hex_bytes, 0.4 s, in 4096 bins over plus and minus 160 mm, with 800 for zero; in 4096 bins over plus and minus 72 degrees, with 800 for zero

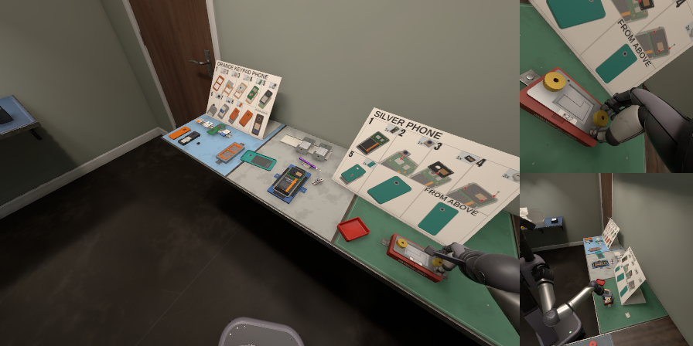R 493 544 167, -1 100 -1, 72 2 69, 32, tips 12 17 104, 17 61 105, 4 62 105, -11 62 102. Base. Camera 586, 0 73 68, 100 0 0

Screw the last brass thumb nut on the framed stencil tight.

7F88087FF8057FE2F898E800800800800800800800800800800800800800800800
